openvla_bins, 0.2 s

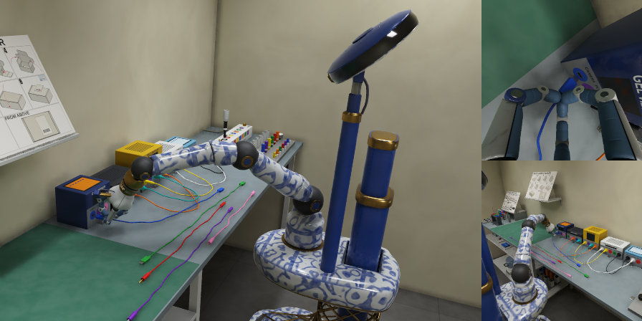R -451 192 1558, -59 67 45, -1 -57 82, 3, tips 0 -11 132, 7 4 131, -8 5 133. Base. Camera 1573, 8 -94 -33

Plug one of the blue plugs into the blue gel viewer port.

126 128 129 127 135 134 0 128 128 128 128 128 128 128 128 128 128 128 128
